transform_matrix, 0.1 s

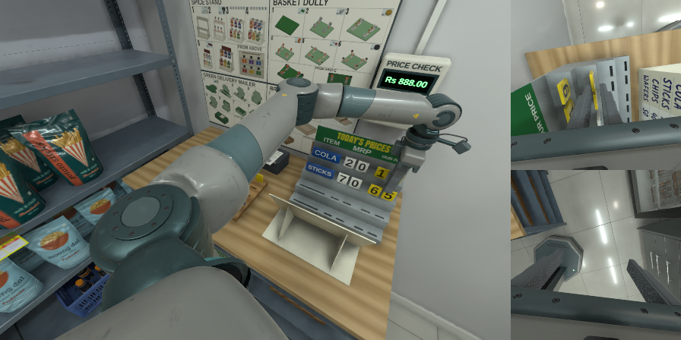R 458 -393 350, 0 0 -100, 0 -100 0, 128. L 716 219 173, 0 1 -100, -91 -42 0, 18. Base. Head 57 41. Camera 102 69 640, 41 64 -65, 84 -54 0
right matrix: 1.000 0.000 -0.003 0.458 0.000 -1.000 0.003 -0.393 -0.003 -0.003 -1.000 0.350; gripper: 0.128
left matrix: 0.415 -0.910 -0.001 0.716 -0.910 -0.415 0.006 0.219 -0.005 -0.002 -1.000 0.173; gripper: 0.018
base: 0.000 0.000 0.000
head: 1.000 0.708

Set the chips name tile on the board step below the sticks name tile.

right matrix: 1.000 0.000 -0.001 0.457 0.000 -1.000 0.001 -0.393 -0.001 -0.001 -1.000 0.350
left matrix: 0.415 -0.910 -0.006 0.670 -0.910 -0.415 -0.001 0.260 -0.002 0.006 -1.000 0.189; gripper: 0.021
